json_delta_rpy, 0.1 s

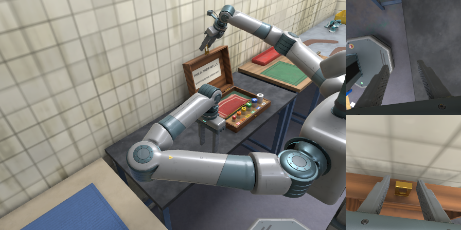R 889 -294 353, 57 0 -82, -1 -100 0, 56. L 426 200 188, 0 0 -100, 100 0 0, 60. Base. Camera -58 763 933, 62 -49 -61, -67 -74 -8

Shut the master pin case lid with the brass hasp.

{"right": {"grip": 0.13}}
